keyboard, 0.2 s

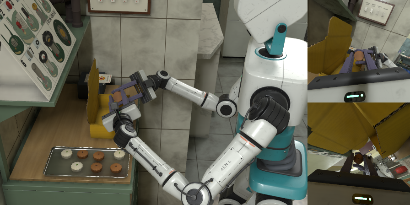R -113 813 1261, -66 -10 -74, 47 72 -52, 39. L -114 797 1242, -17 4 98, 88 -45 17, 39. Base. Camera 964, 2 55 83, 100 -3 0

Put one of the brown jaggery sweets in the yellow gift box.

R> x6 L> z17
